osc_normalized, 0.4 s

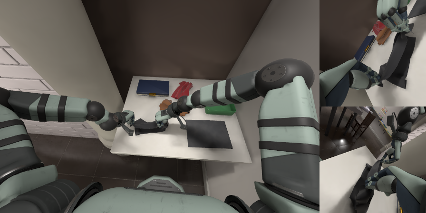R 426 22 84, 0 1 -100, -3 100 1, 0, tips 16 39 105, 22 46 107, 5 38 104, -9 36 47. L 425 185 80, 0 0 -100, -97 23 0, 0, tips 12 -35 105, 21 -41 105, 5 -39 105, -8 -36 47. Base. Head 5 54. Camera 128 7 670, 58 5 -81, 8 -100 0

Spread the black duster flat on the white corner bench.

[0.010, -0.013, 0.226, -0.002, -0.002, -0.046, 1.00, 0.000, 0.000, 0.000, 0.000, 0.000, 0.000, 0.000, 0.000, 0.000, 0.000, 0.000, 0.000, -0.003, -0.012, 0.234, -0.003, 0.000, -0.219, 1.00, 0.000, 0.000, 0.000, 0.000, 0.000, 0.000, 0.000, 0.000, 0.000, 0.000, 0.000, 0.000, 0.000, 0.000, 0.000, 0.000, 0.000]
